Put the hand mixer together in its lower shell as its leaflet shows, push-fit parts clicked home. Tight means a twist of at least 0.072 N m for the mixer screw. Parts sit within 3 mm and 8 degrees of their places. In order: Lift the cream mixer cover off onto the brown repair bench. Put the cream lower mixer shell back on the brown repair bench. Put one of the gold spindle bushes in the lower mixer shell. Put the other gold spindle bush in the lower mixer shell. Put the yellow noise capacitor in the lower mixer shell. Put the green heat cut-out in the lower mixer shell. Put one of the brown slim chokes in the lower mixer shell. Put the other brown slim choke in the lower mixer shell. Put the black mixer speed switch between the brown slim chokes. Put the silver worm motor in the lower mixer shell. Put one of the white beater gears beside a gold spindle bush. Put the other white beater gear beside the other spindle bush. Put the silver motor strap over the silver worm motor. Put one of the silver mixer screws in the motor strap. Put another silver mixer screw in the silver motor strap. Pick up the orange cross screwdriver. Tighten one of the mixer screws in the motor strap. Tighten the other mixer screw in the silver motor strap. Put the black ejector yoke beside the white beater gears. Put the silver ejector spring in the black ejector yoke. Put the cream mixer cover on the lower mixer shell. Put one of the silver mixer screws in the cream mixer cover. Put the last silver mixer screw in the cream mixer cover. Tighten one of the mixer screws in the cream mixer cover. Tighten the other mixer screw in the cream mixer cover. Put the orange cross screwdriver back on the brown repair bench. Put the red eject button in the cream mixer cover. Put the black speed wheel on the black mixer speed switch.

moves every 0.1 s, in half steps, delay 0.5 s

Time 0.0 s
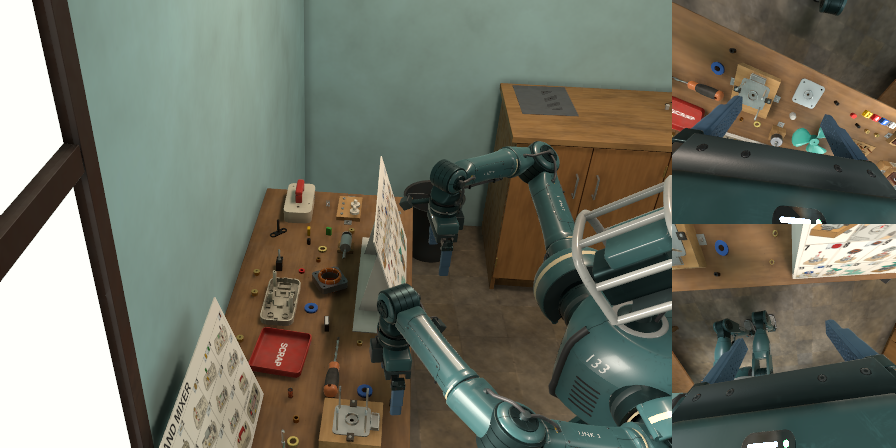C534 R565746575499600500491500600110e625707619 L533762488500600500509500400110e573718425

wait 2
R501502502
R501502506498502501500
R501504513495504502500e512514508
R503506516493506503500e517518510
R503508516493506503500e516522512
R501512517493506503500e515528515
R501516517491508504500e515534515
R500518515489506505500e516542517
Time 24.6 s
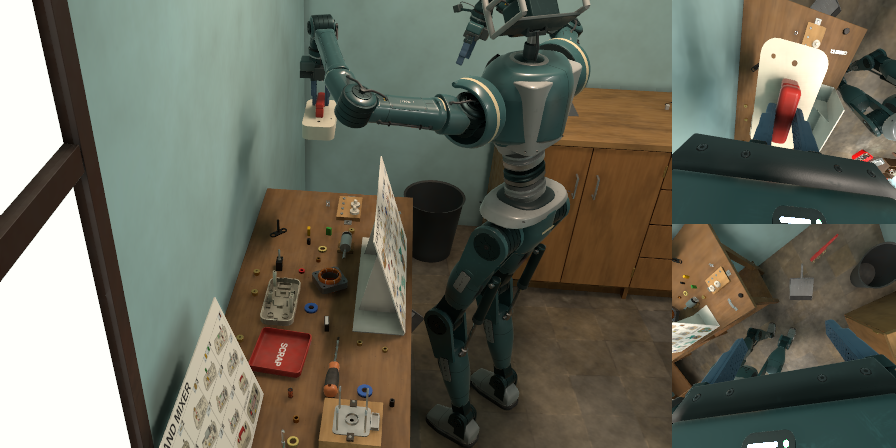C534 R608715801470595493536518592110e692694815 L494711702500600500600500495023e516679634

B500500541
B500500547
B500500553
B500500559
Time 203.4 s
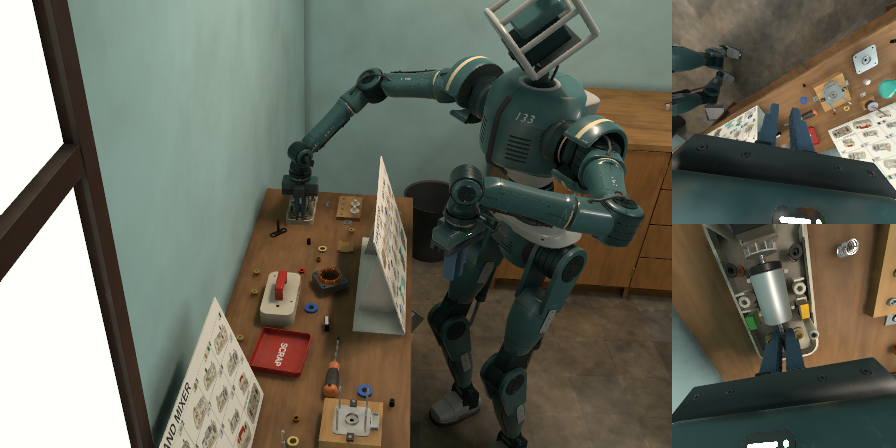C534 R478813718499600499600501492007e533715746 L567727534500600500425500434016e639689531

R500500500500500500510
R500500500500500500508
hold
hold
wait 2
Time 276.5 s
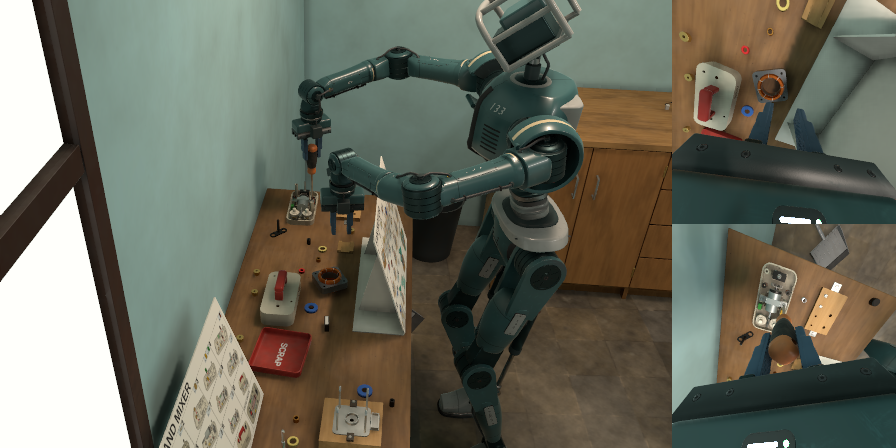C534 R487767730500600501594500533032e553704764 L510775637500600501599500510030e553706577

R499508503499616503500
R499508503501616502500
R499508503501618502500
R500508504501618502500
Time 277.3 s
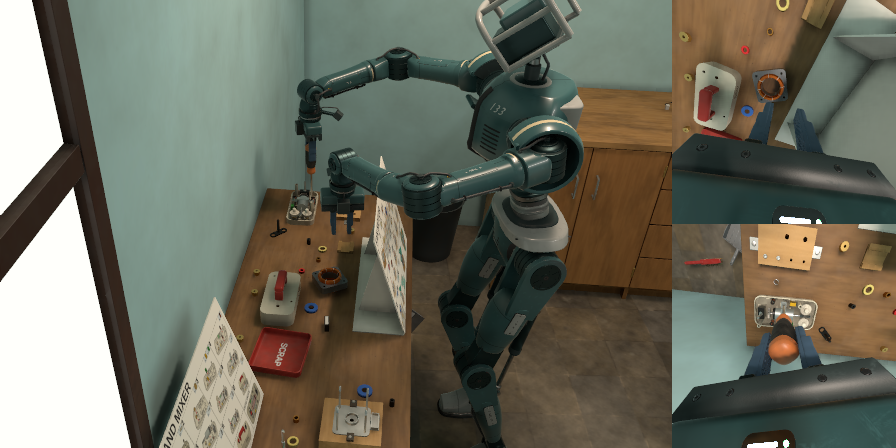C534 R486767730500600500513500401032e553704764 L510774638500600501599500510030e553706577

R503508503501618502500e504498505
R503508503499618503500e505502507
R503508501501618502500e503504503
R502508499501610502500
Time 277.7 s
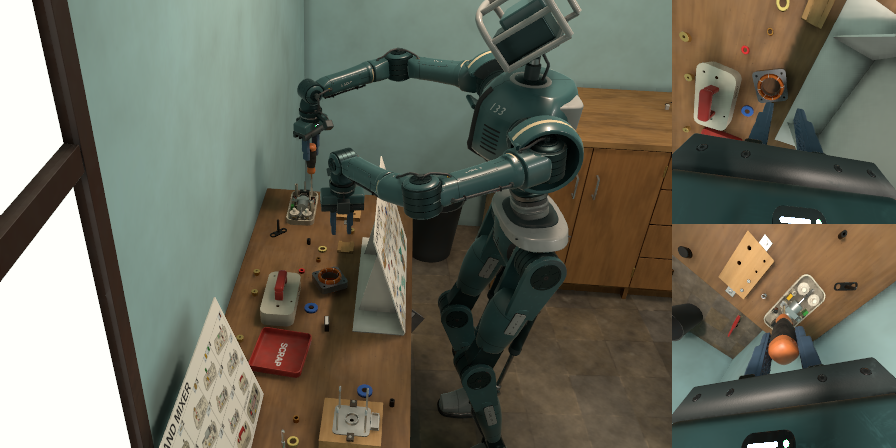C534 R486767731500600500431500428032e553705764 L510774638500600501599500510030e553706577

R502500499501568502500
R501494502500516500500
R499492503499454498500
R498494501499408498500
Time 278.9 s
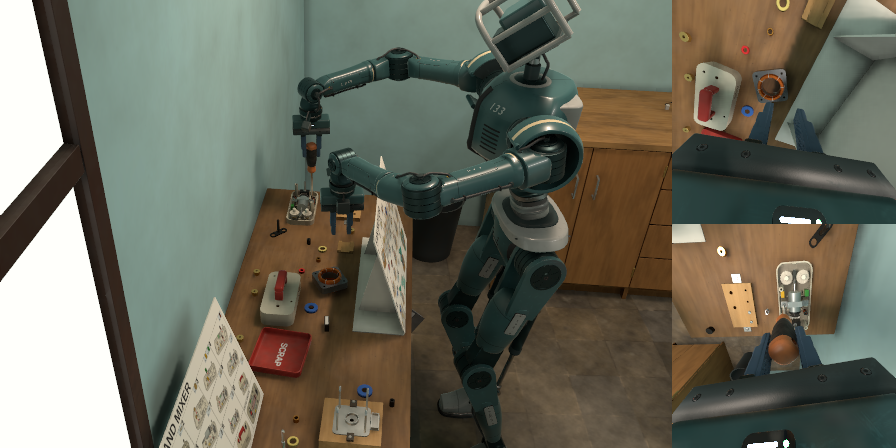C534 R487766731500600500402500479032e553705764 L510775638500600501599500510030e553706577

R501498497499384498500e497492499
R501498497499384498500
R501500497499384498500
R504502498499384498500
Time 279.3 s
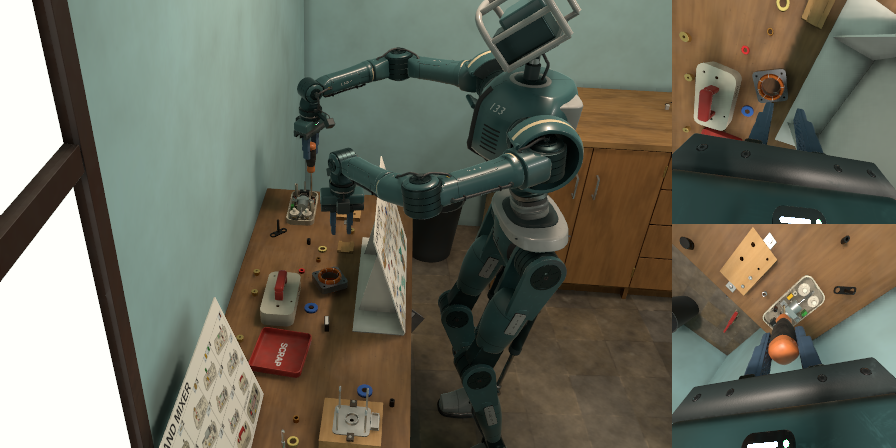C534 R486766731500600500455500411032e553705764 L510775638500600501599500510030e553706577

R504500498499384498500
R502498499499384498500
R502500499499384498500
R503500501499386498500
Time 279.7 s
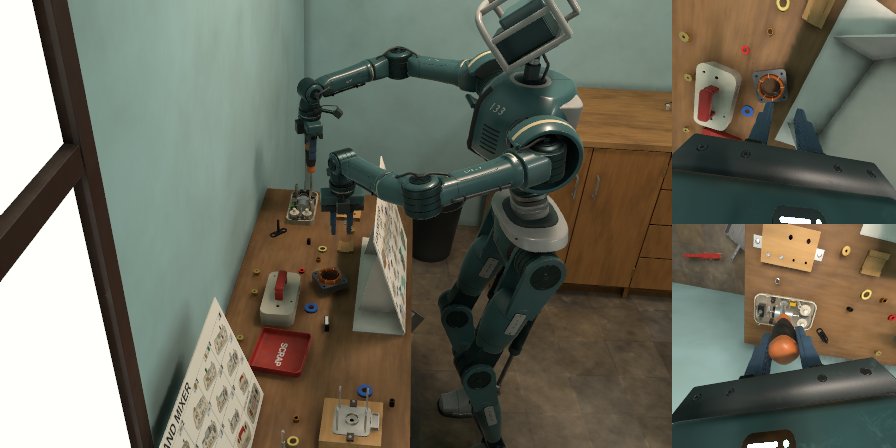C534 R486766730500600500540500408032e553704764 L510775638500600501599500510030e553706577

R503500501501386497500
R503500501501384497500
R503500501499384498500
R501500502499392498500e501492502
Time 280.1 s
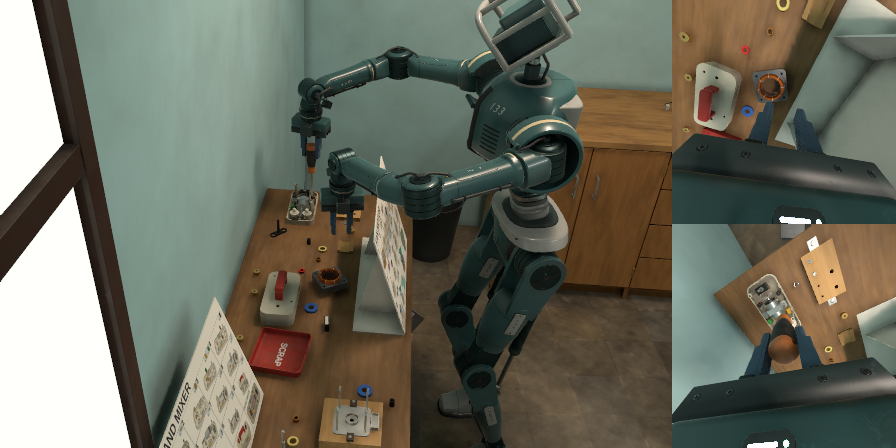C534 R487766730500600500597500474032e553704764 L510775638500600501599500510030e553706577

R501498502499434498500
R500498500500478500500
hold
hold
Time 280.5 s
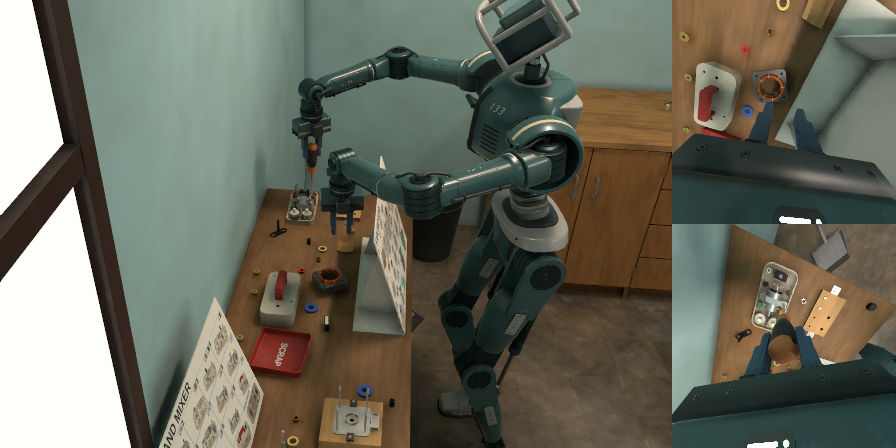C534 R487766730500600500581500558032e553704765 L510775638500600501599500510030e553706577

R500508500500500500500
R500514500500508500500
R499510498500548500500
R499508498501592502500
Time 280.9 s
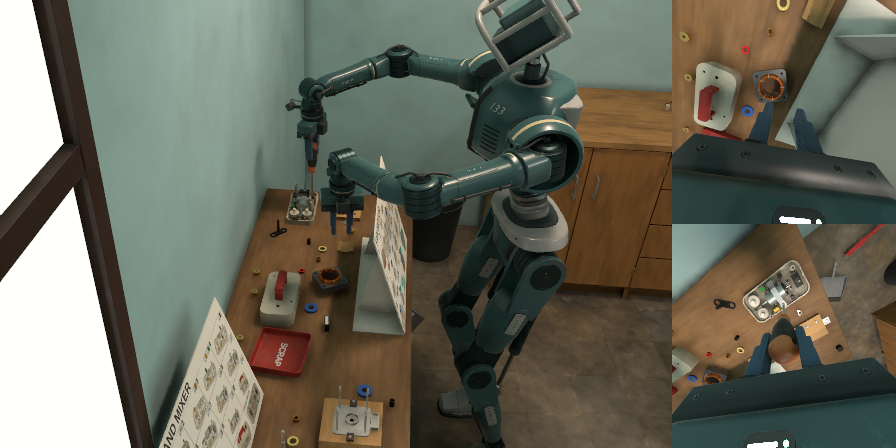C534 R488766730500600500542500591032e553703765 L510775637500600501599500510030e553706577

R499508498501612502500
R498508501501618502500
R498508501499618503500
R498508501499618503500
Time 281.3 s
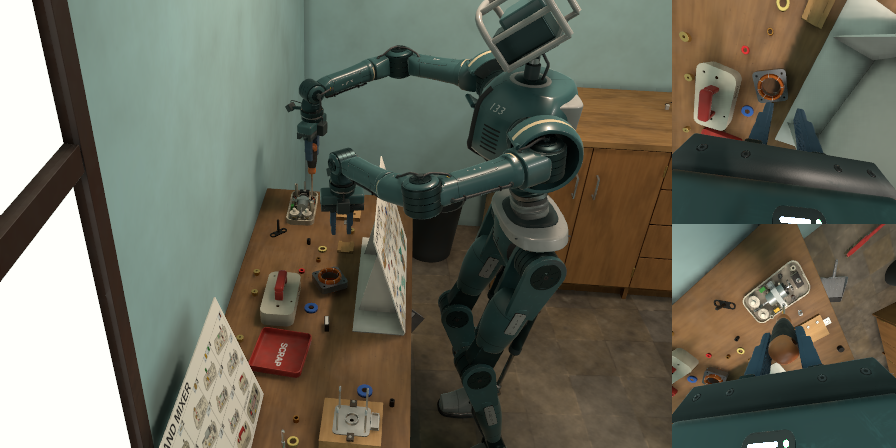C534 R487767730500600500544500590032e553703765 L510774637500600501599500510030e553706577

R498508501501616502500
R498508501501616502500e497500497
R499508503499618503500e501500502
R499508503499618503500e501500502
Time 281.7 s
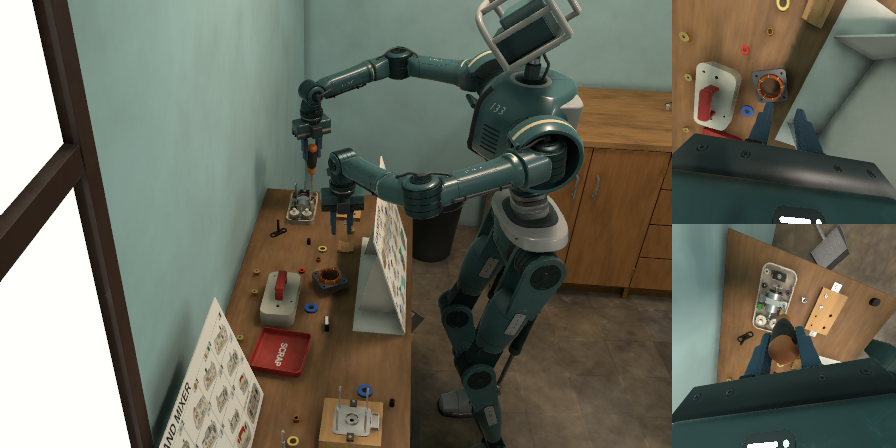C534 R487767730500600501594500533032e553704764 L510775637500600501599500510030e553706577

R499508503501618502500
R499508503501616502500
R499508503501616502500
R502508504499618503500
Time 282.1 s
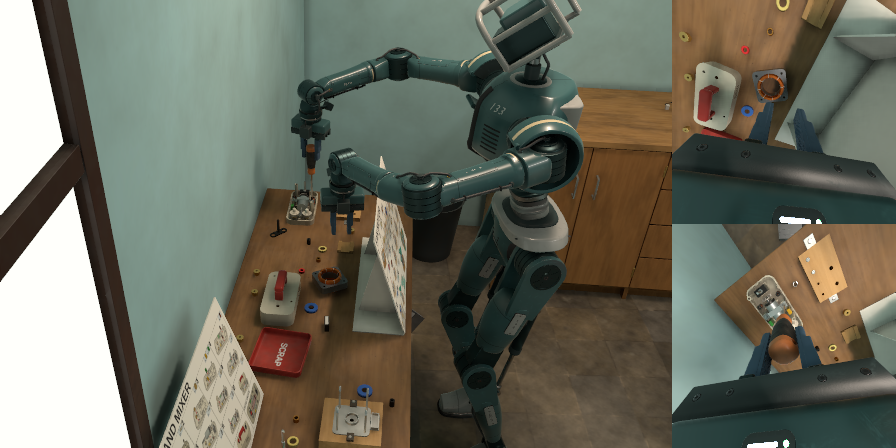C534 R487767730500600501585500448032e553704764 L510775637500600501599500510030e553706577

R502508504499618503500
R502508504501618502500
R501508502501616502500
R503508501501616502500
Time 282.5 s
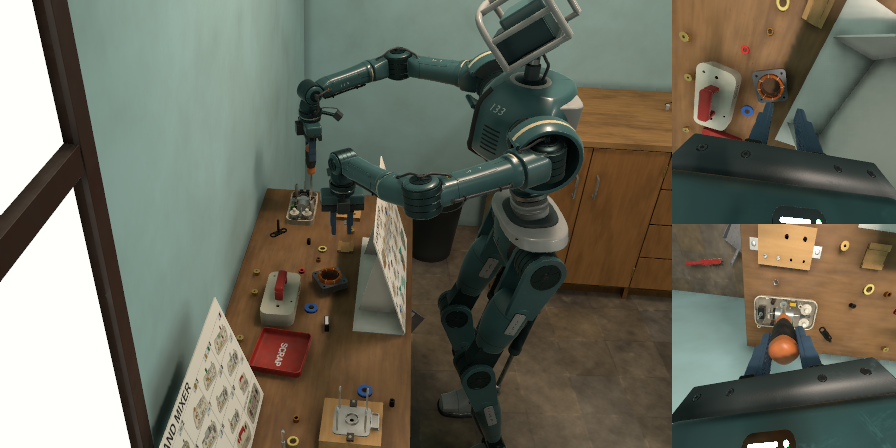C534 R486767730500600500513500401032e553704764 L510775637500600501599500510030e553706577

R503508503501618502500
R503508501499618503500
R503508501501616502500e503500503
R502508499501608502500e500500500
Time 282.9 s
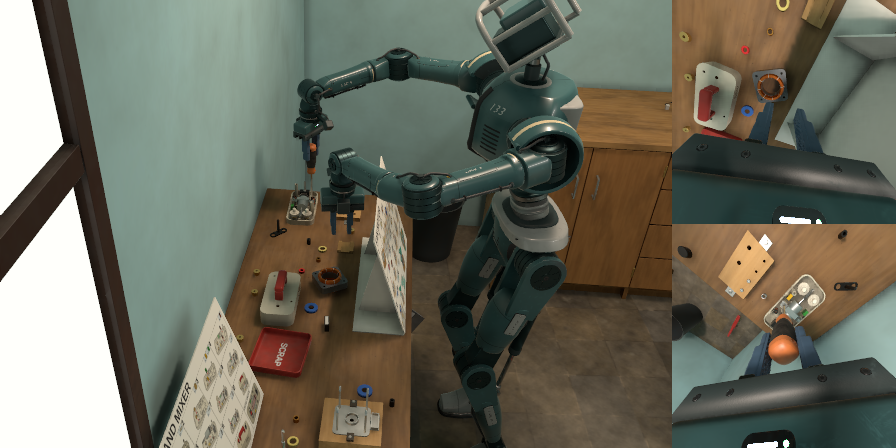C534 R487767731500600500431500428032e553705764 L510774637500600501599500510030e553706577

R502500499500568500500e503498503
R501494502500516500500
R499492503499456498500
R498494501499408498500
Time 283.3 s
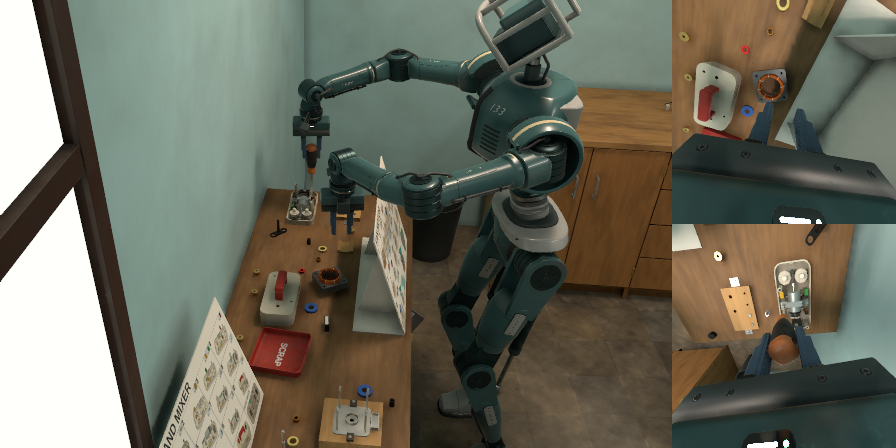C534 R487767731500600500400500508032e554706765 L510774637500600501599500510030e553706577

R497498499499390498500
R497500499500386500500
R497500499500384500500
R497498499499384498500
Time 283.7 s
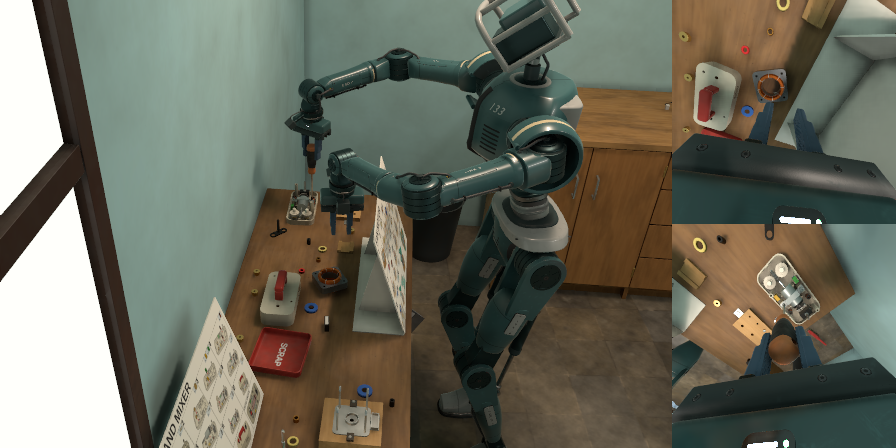C534 R487767731500600500416500554032e554705765 L509775638500600501599500510030e553706577

R497498499499384498500
R499500498499384498500
R499500498499384498500
R499500498499384498500
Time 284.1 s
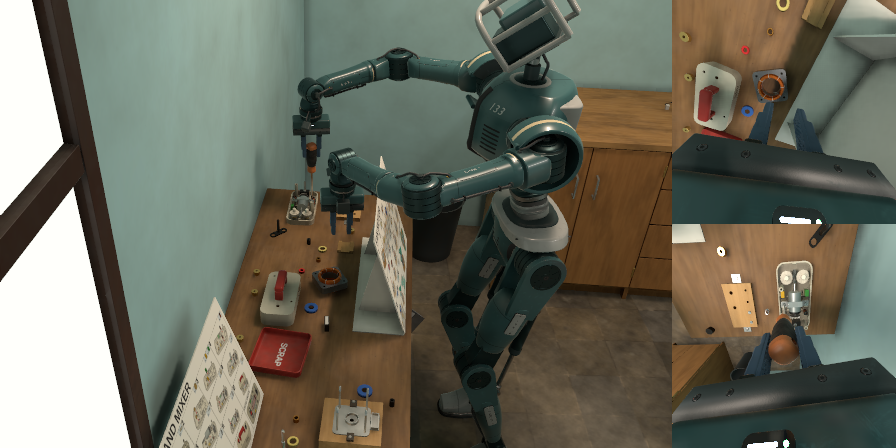C534 R487766731500600500402500479032e553705765 L510775638500600501599500510030e553706577

R499498498499384498500
R501498497499386498500e497490499
R501500497499386498500
R501500497499384498500
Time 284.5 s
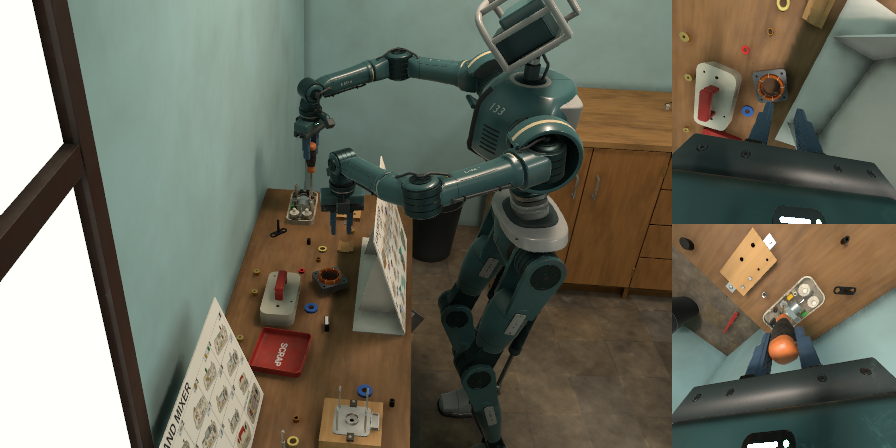C534 R486766731500600500455500411031e553705764 L510775638500600501599500510030e553706577

R504500498499384498500
R504500498499384498500
R503500501499384498500
R503500501499386498500
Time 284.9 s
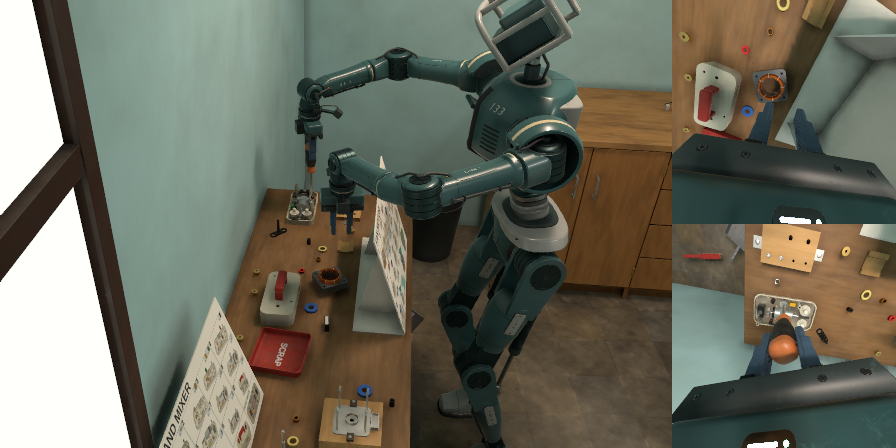C534 R486766730500600500540500408031e553704764 L510775638500600501599500510030e553706577

R503500501499386498500
R503500501499384498500
R503500501499384498500
R503500501499392498500
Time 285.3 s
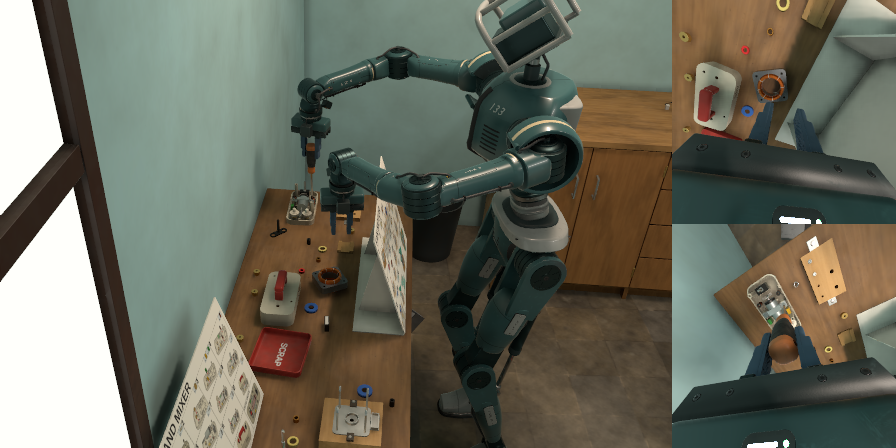C534 R487766730500600500597500474031e553704764 L510775638500600501599500510030e553706577

R500500500501434497500
R500498500502478499500
hold
hold
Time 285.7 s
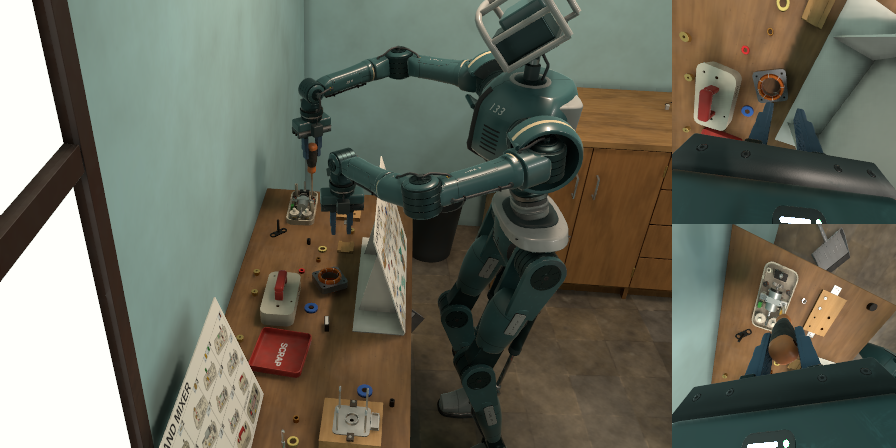C534 R487766730500600500581500558031e553704765 L510775638500600501599500510030e553706577

R500508500
R499516498500508500500
R499512498500548500500
R499508498501592502500e499498498
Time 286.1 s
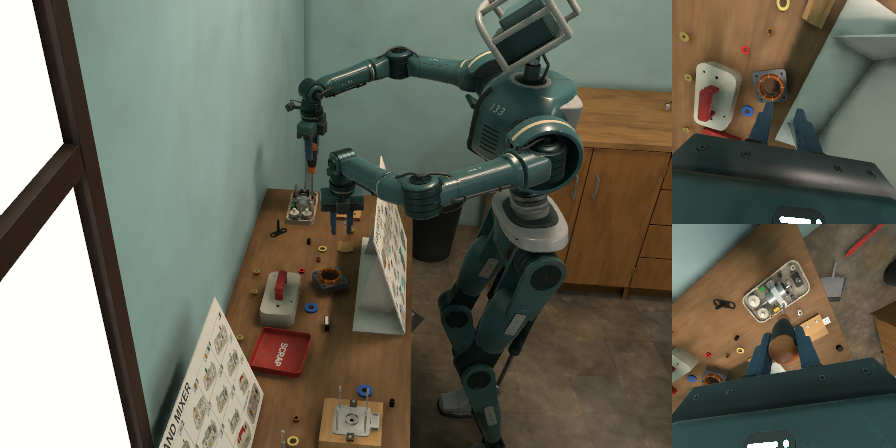C534 R488766730500600500542499591031e553704765 L510775638500600501599500510030e553706577

R500508500499612503500e501496502
R498508501499616503500
R497508499499618503500
R497508499501618502500
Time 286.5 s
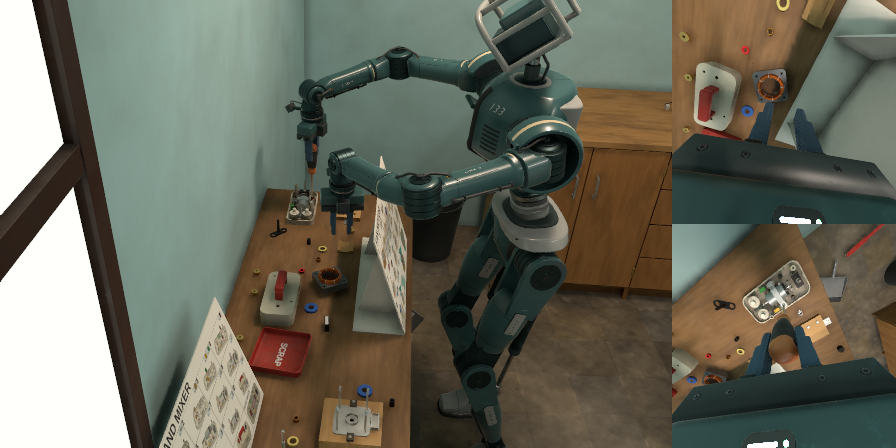C534 R487767730500600500544500590031e553704765 L510774638500600501599500510030e553706577

R498508501501616502500
R498508501499616503500
R499508503499618503500
R499508503499618503500
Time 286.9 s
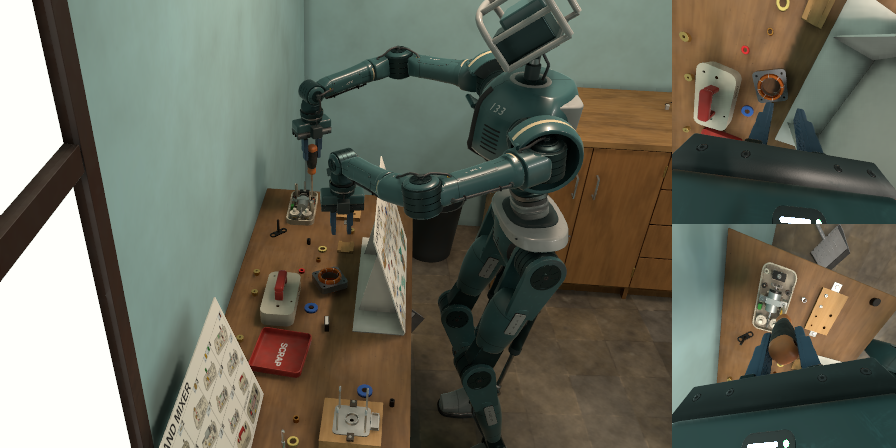C534 R487767730500600500594500533031e553704764 L510775637500600501599500510030e553706577

R499508503499616503500
R499508503501616502500
R499508503501618502500e503500501
R499508503499618503500e501498502
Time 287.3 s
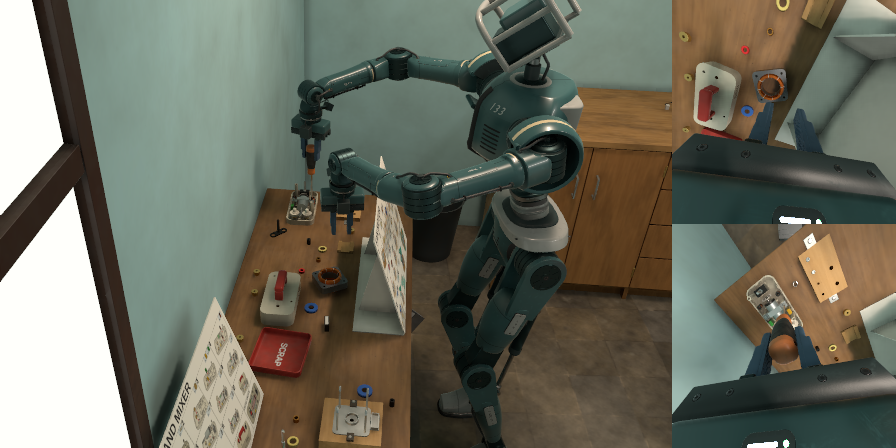C534 R487767730500600501585500448031e553704764 L510775637500600501599500510030e553706577

R501508502499618503500
R501508502501618502500
R501508502501618502500
R502508504499616503500
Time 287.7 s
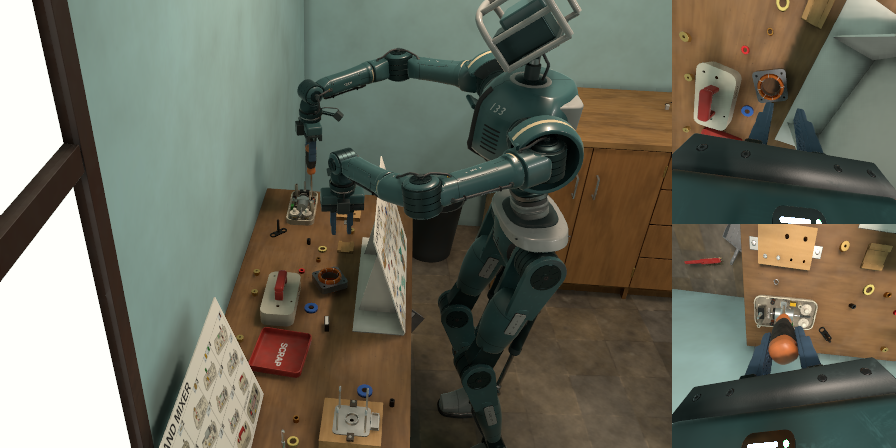C534 R486767730500600500513500401031e553705764 L510774637500600501599500510030e553706577

R503508503499616503500
R503508501499618503500
R502508499501616502500
R502508499501608502500
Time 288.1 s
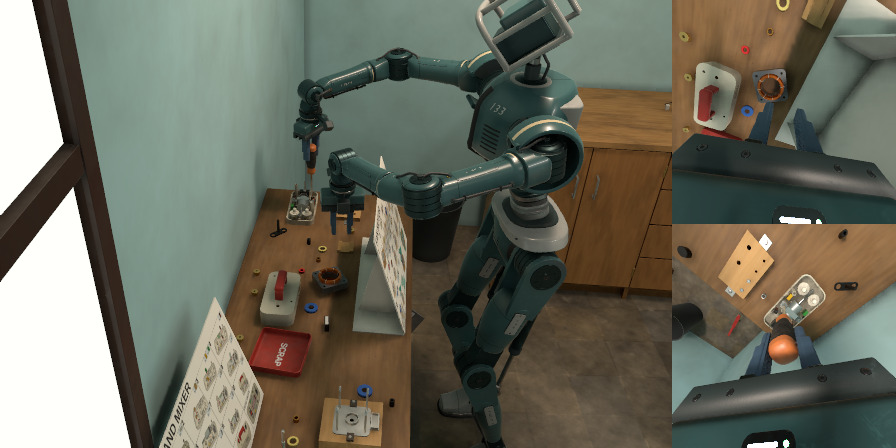C534 R486767731500600501431500428031e553705764 L510775637500600501599500510030e553706577

R502500499500568500500
R501494502498516501500
R499492503499456498500e501488502
R498494501499408498500
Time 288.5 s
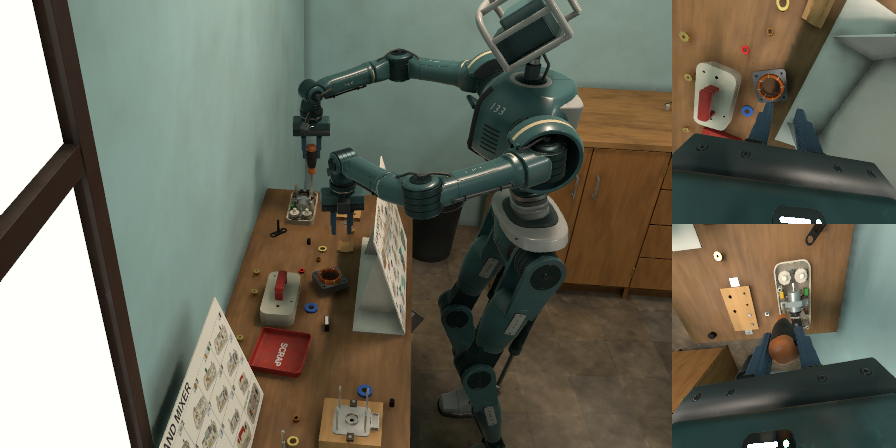C534 R487767731500600500400500508031e554706765 L510774638500600501599500510030e553706577

R497496499499388498500
R497500499499386498500
R497500499499386498500
R497500499499384498500
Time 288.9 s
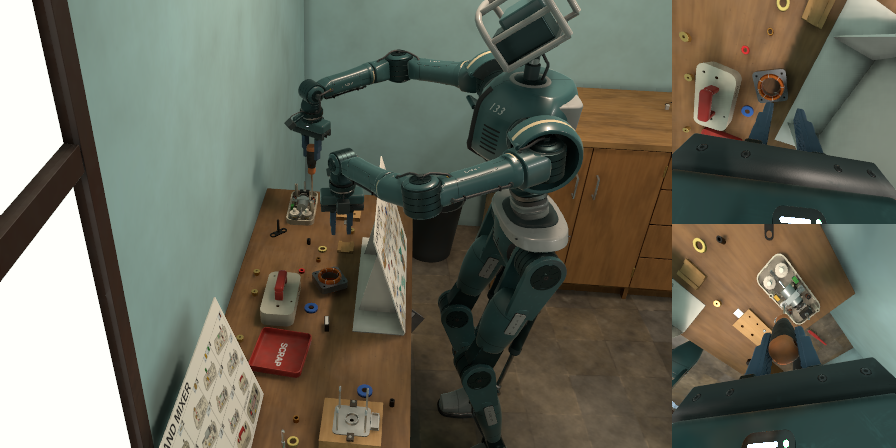C534 R487767731500600500416500554031e554707765 L509775638500600501599500510030e553706577

R497498499500384500500
R498498496500384500500
R499500498499384498500
R499500498499386498500
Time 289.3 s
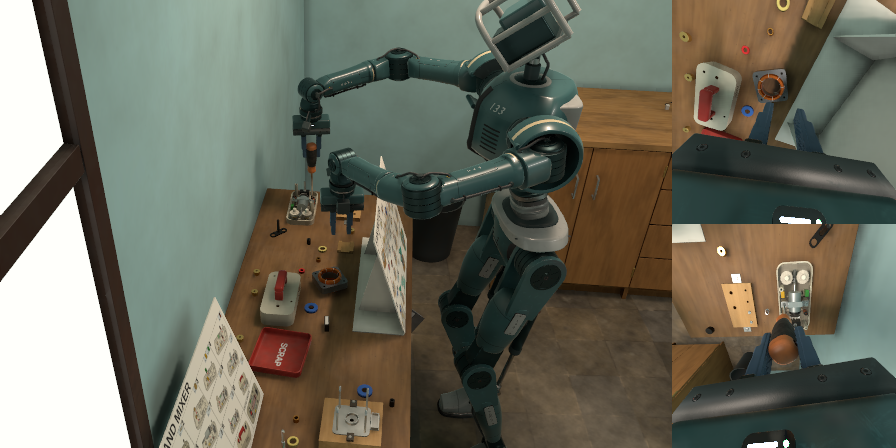C534 R487766731500600500402500479031e553705765 L510775638500600501599500510030e553706577

R501500497499384498500
R501500497499384498500
R501500497499386498500
R501498497499384498500
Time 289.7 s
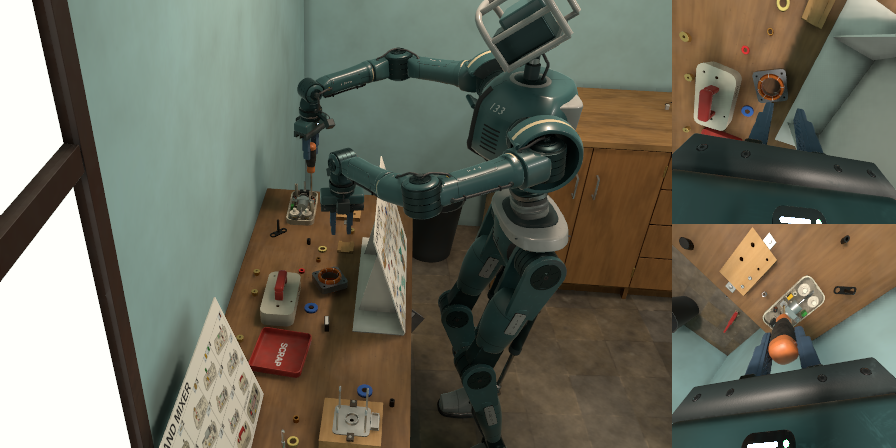C534 R486766731500600500455500411031e553705764 L510775638500600501599500510030e553706577

R502498499499384498500e501490502
R502500499499384498500
R503500501499384498500
R504500500501384497500
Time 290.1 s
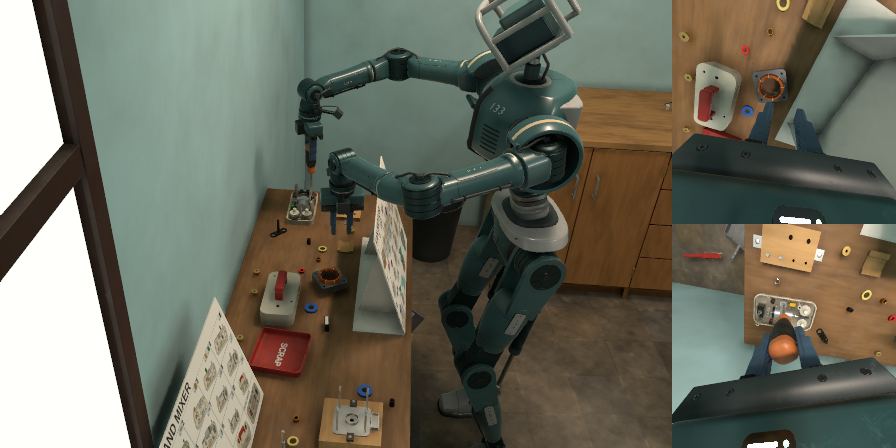C534 R486767730500600500540500409031e553705764 L510775638500600501599500510030e553706577

R503500501501384497500
R503500501499384498500
R503500501499384498500
R501500502499394498500
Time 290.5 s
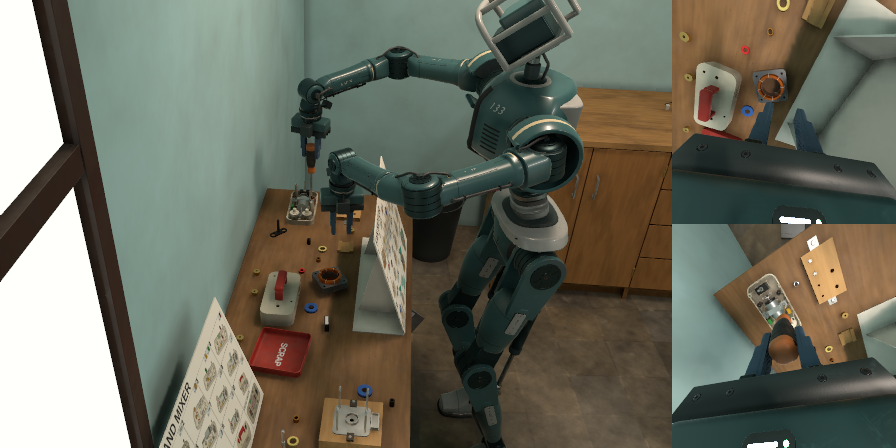C534 R487766730500600500596500474031e553704764 L510774638500600501599500510030e553706577

R501500502499434498500
hold
R500500500500496500500
hold
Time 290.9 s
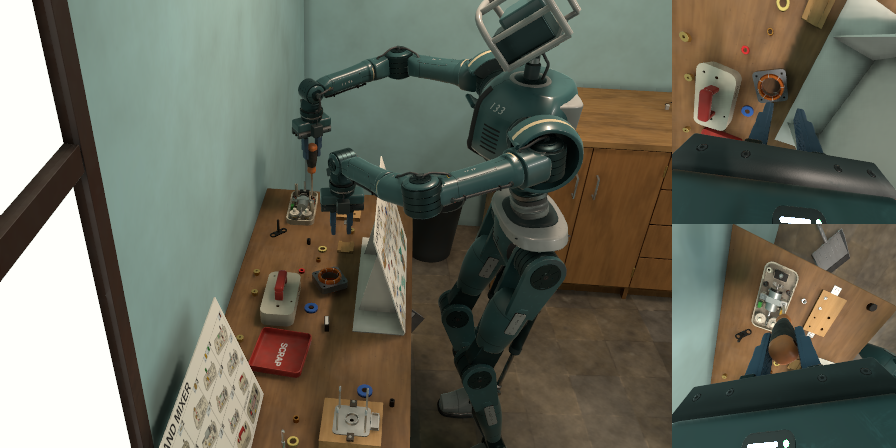C534 R487766730500600500581500558031e553704765 L510775637500600501599500510030e553706577

hold
R500506500
R500514500500508500500
R499512498501548502500
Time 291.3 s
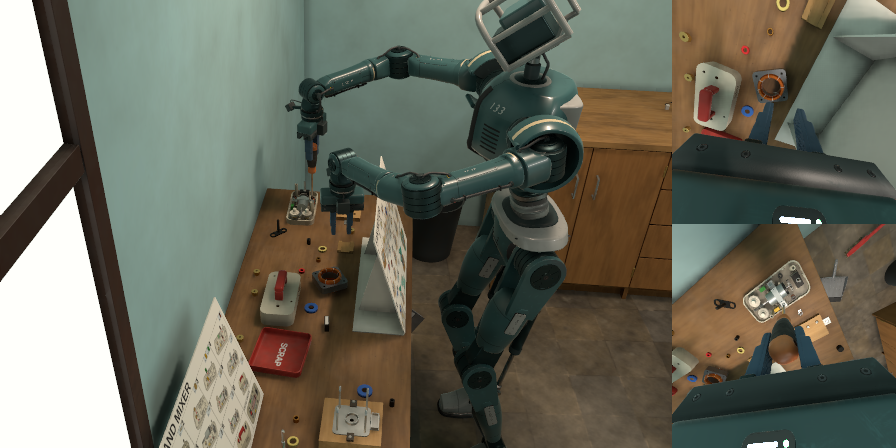C534 R488767730500600500542500591031e553704765 L510775638500600501599500510030e553706577

R499508498501592502500
R497508499501612502500
R497508499501618502500e499500498
R498508501499618503500e497498499
